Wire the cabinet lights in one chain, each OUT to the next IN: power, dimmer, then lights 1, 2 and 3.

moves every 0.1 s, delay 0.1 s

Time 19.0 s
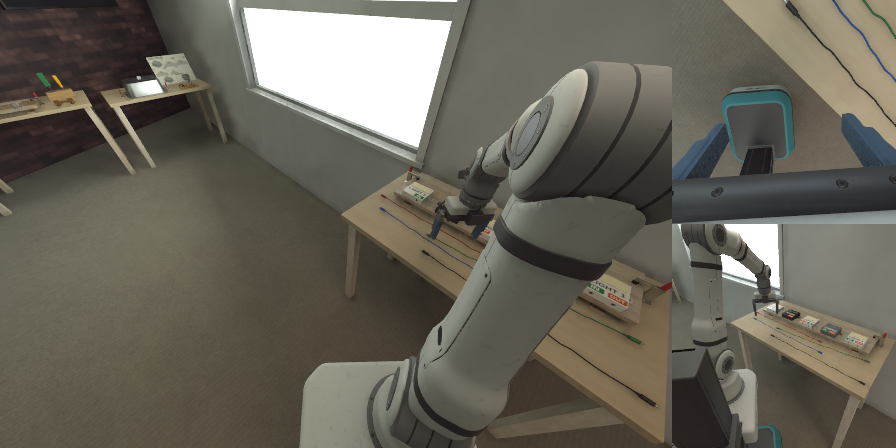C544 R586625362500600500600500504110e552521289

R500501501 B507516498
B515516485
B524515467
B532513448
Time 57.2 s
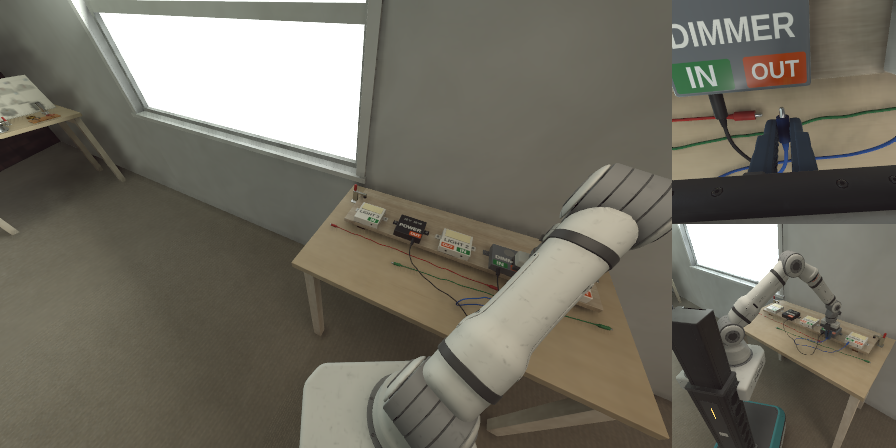C545 R655675354500600499589500454011e601554312

hold
R500501500
hold
hold
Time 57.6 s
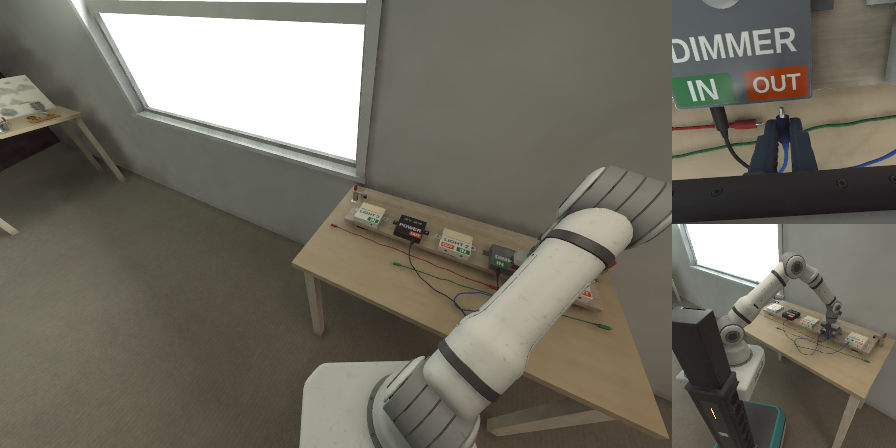C545 R655676355500600500589500454011e601555313

hold
hold
R500500501
R502500503
R503501505
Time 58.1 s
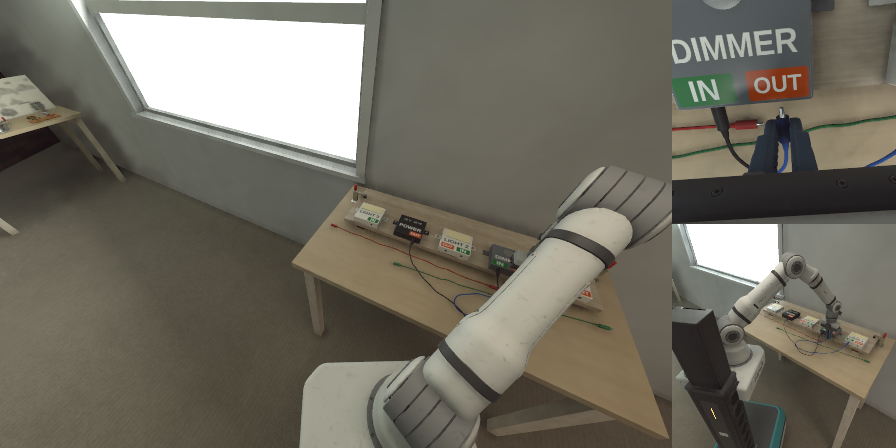C545 R655676356500600500589500454011e601555313

R503501506
R502501505
R502501505
R503502505
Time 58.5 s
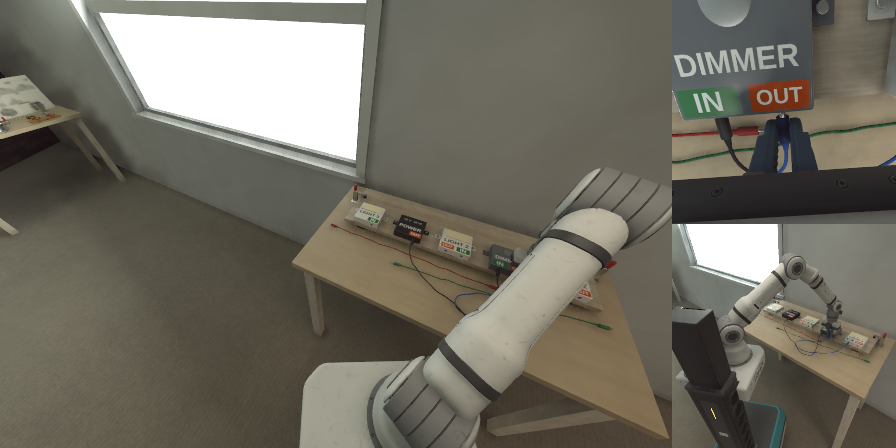C545 R656676358500600500589500454011e602557314

R503502506
R504502507
R505502508
R505502509
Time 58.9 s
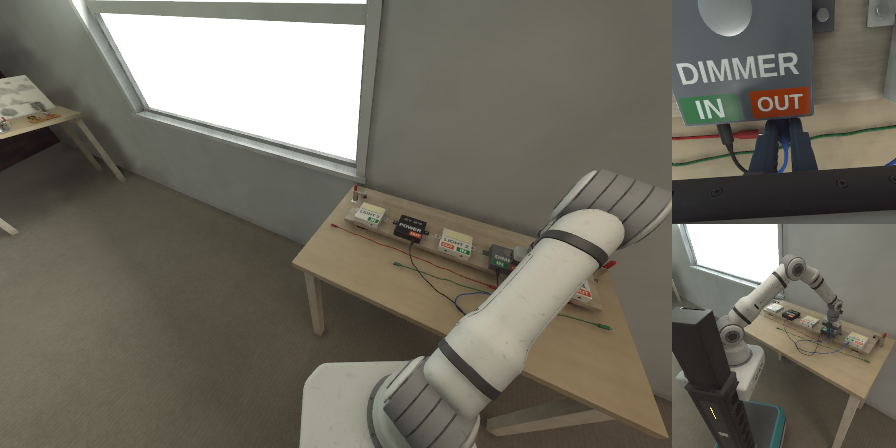C544 R657676360500600499589500454011e602558315

R505502509
R506502510
R507502513
R501502502501500499500
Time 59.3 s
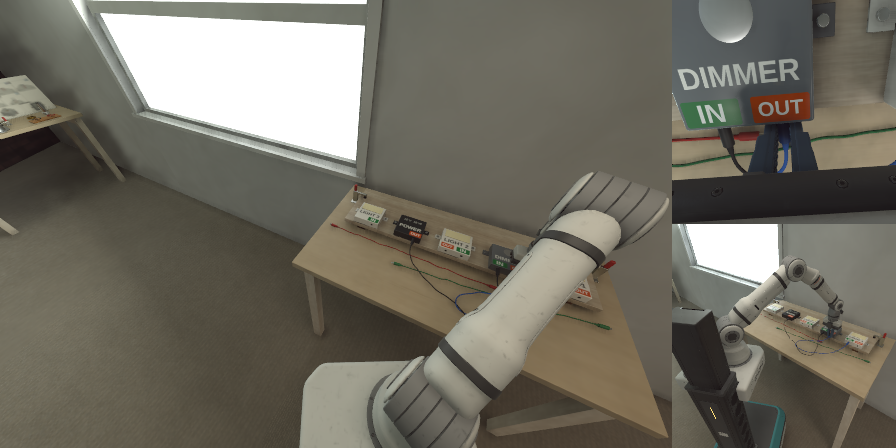C544 R658676361499600498589500454011e603560316

hold
hold
hold
hold
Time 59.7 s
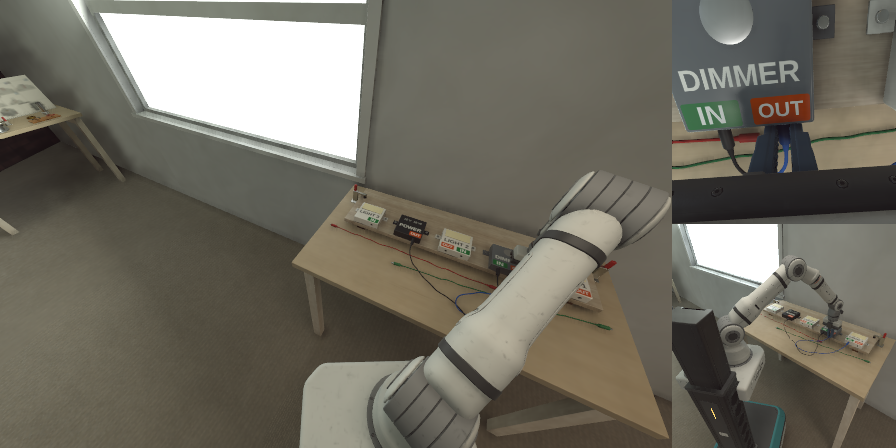C544 R657676360499600499589500454011e602559315

hold
R500501500502500499500
R500501499502500499514
hold
hold
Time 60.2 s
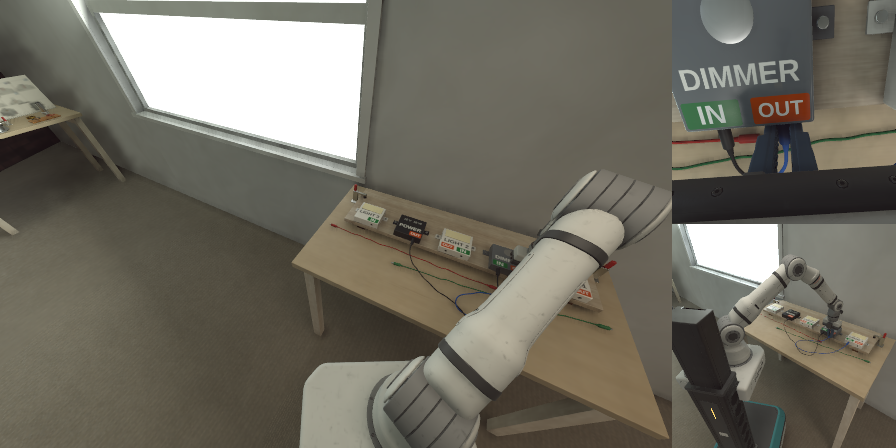C545 R657676360500600500589500454011e602558315

hold
hold
hold
R500499499
R500490497
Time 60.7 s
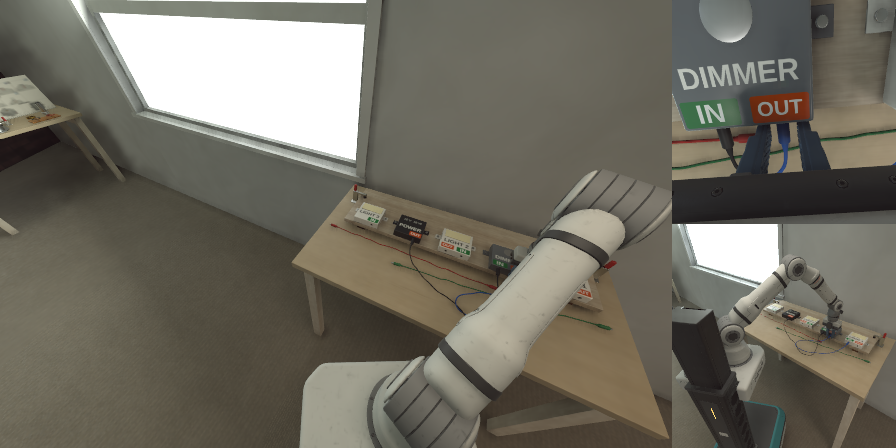C545 R657676360500600500589500454025e602558315

R503481493500502500500
R516482485500515500500
R532490477500529500500
R544498472500536500500
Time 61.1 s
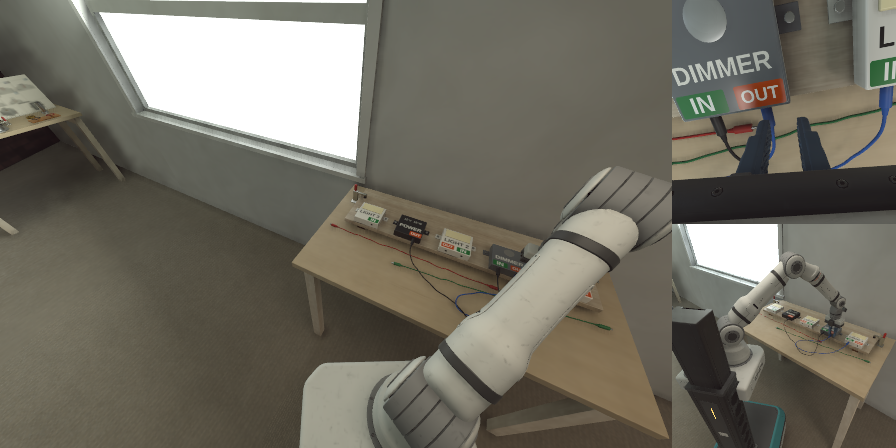C545 R662669355501600501581500441025e602555311

R547501469500539500500
R547501469500540500500
R548501469500540499500
R548501469500539499500
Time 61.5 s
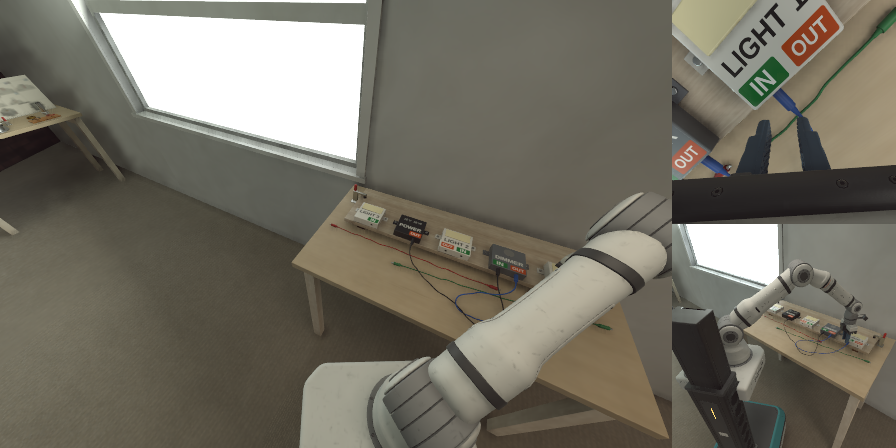C545 R682668342500600500535500406025e611561305

R548501470500539499500
R547503470500540499500
R545506471500538499500
R537512476500528500500
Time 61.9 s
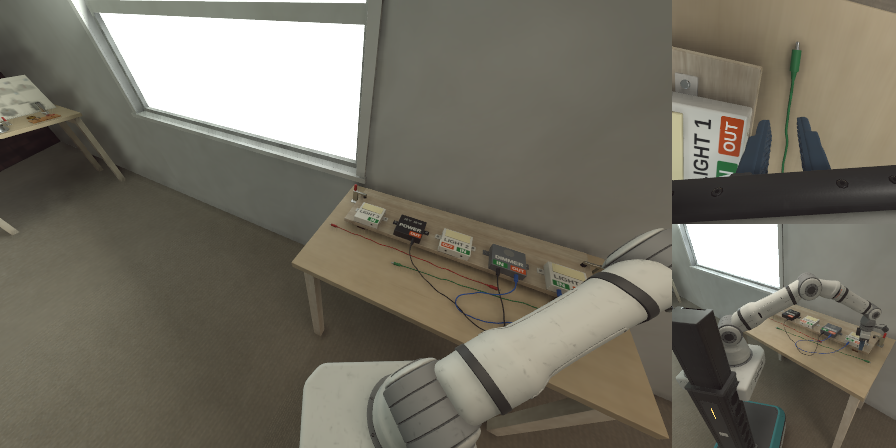C545 R703669329501600500476500403025e622572298

R527519482500517500500
R516520489500508499500
R508515495
R503508498
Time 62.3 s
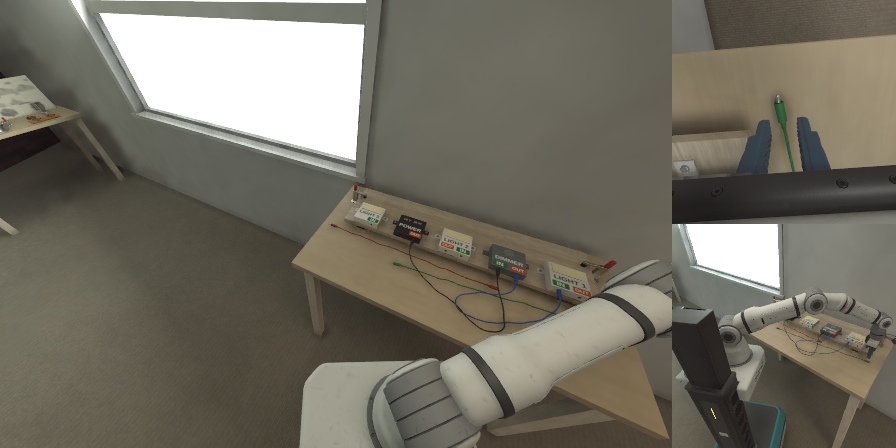C545 R713676322501600499455500411025e629587294

hold
hold
hold
R498508503500494501500
R497516506500490501500
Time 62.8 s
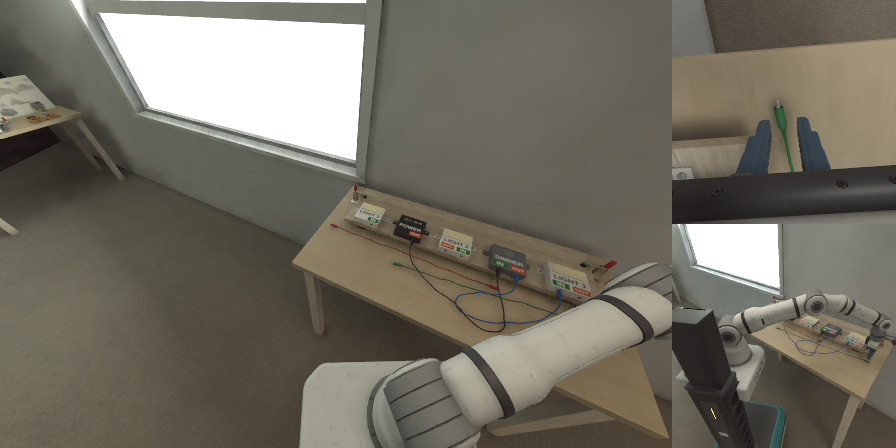C545 R714677322502600499455500411025e630588294

R498522505500493501500
R499521502
R499517500
R500511500500500500475
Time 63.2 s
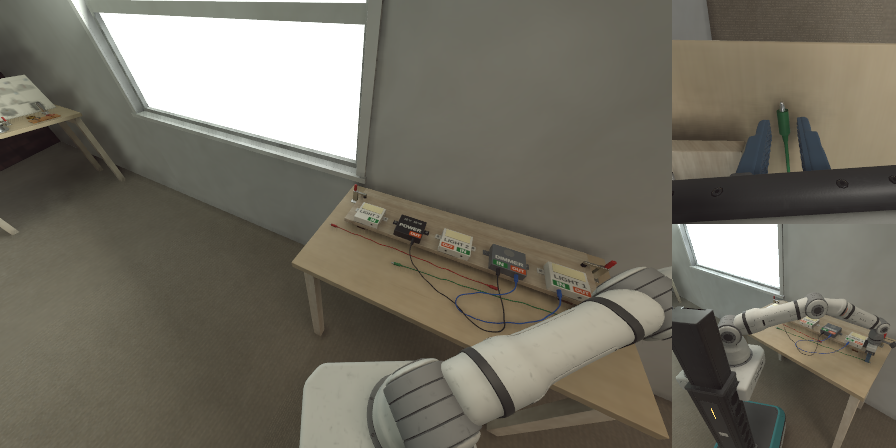C545 R713685324500600499464500407025e631593295

hold
R500502500
hold
hold
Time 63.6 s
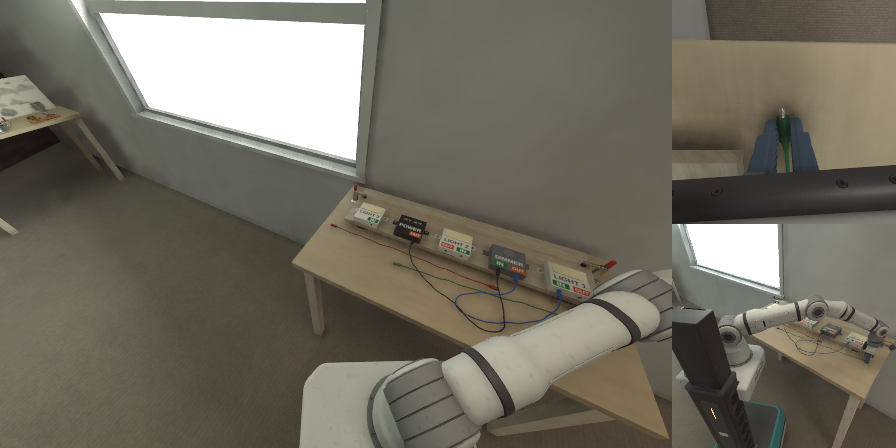C545 R713687324500600499464499407011e631595296

hold
R499499499
R496488495
R492477491500497500500
R488474494500482500500
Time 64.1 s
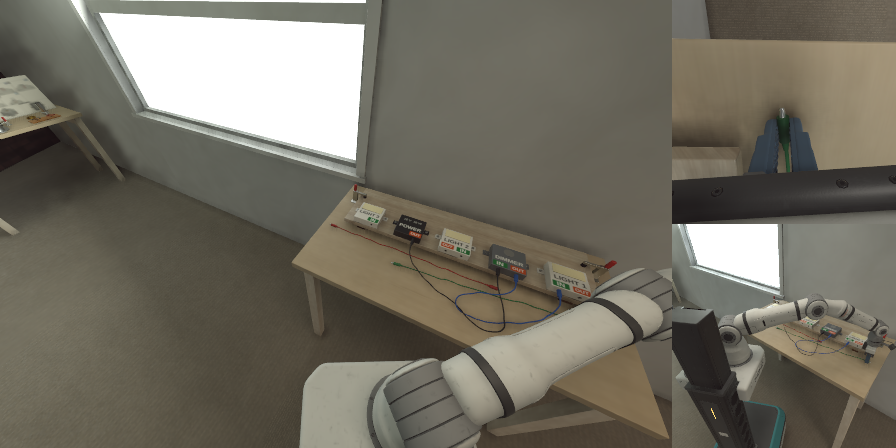C545 R712685323500600499464500407010e631592295

R485478500500466500500
R483482506500458500500
R482483507500456501500
R480486506500456501500
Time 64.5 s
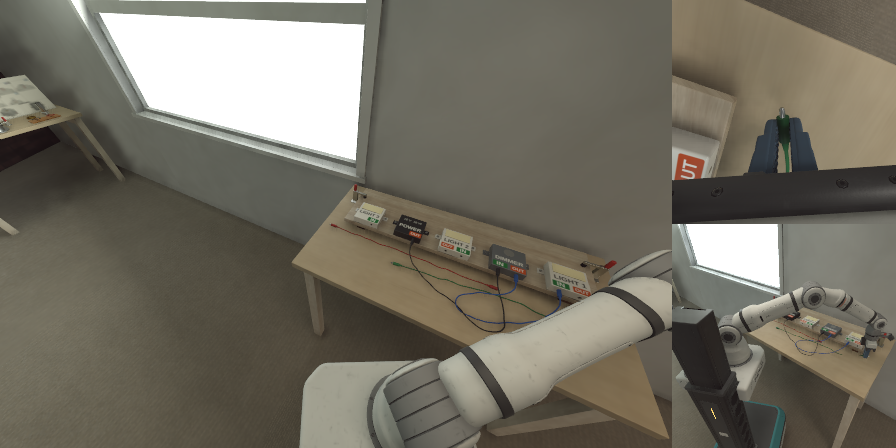C545 R706675322501600500505500400010e626578294

R478490506500456500500
R477494505500455500500
R478499506500457500500
R486507514500466500500
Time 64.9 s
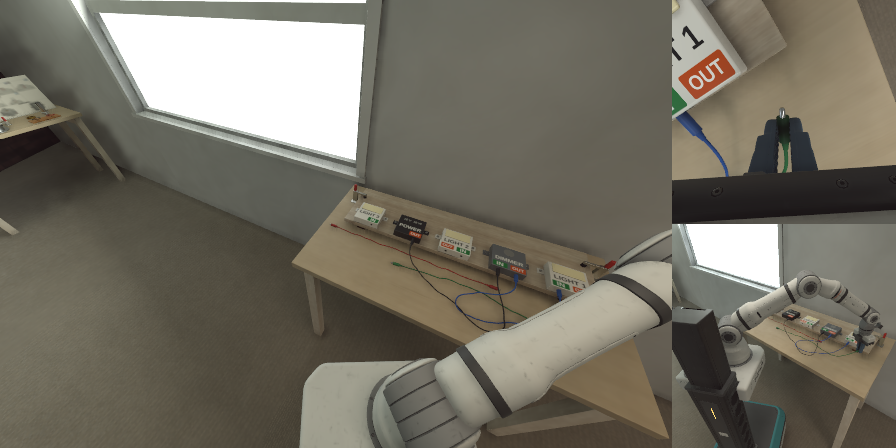C545 R697670325501600500566500425010e621568295

R496512521500477500500
R503513521499488501500
R506510516
R504505509
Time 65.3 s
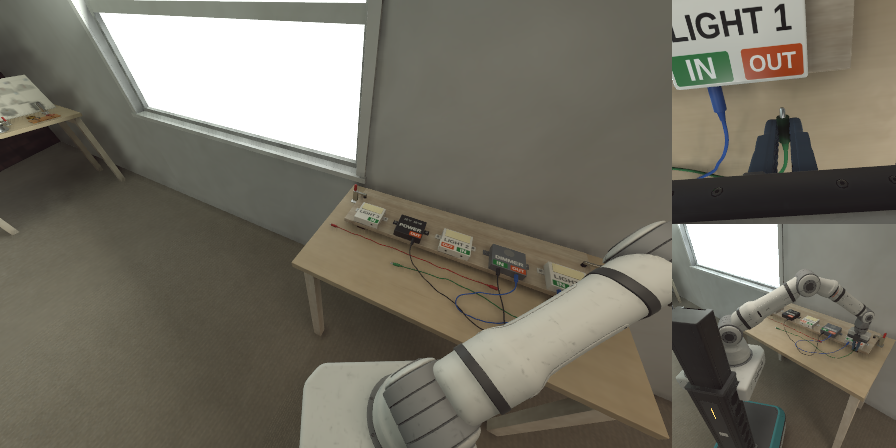C545 R694674332500600500589500454010e620570299

R502502503501500499500
hold
hold
hold
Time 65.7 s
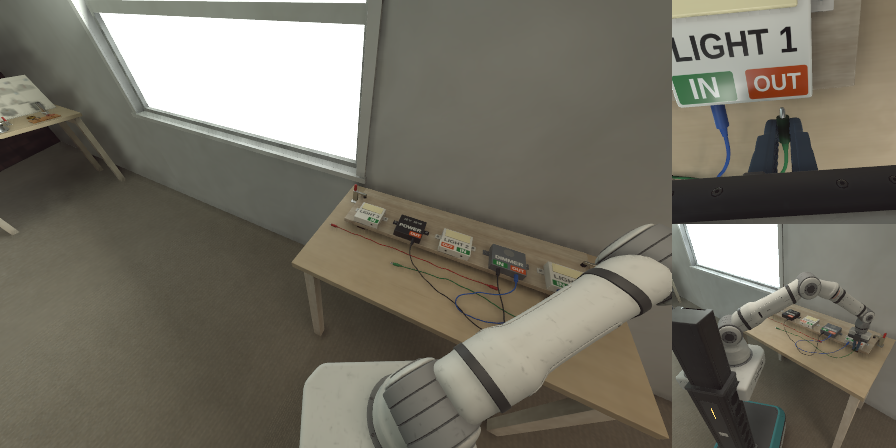C545 R695675335500600500589500455010e621572301

R500501501
R501501503
R502502504
R502502504
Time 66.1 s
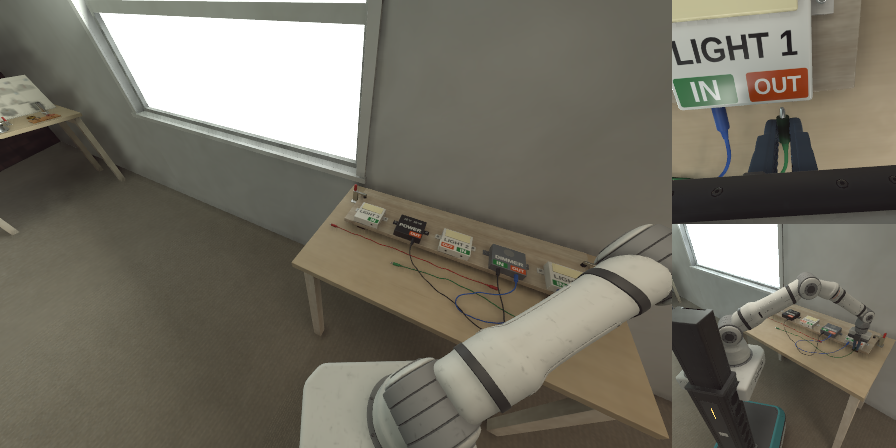C545 R696675335500600500589500455010e621573301

R502501504
R502501505
R502501505
R503501506
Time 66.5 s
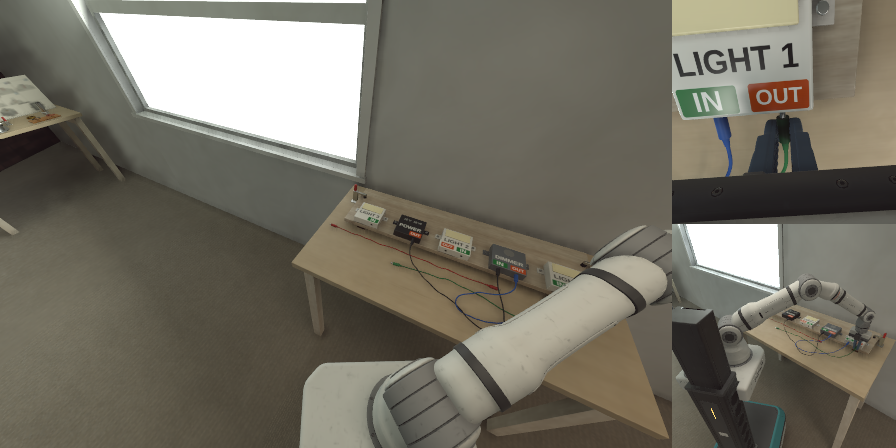C545 R696675337500600500589500455010e622575302

R504501506
R504501507
R505501508
R506502510
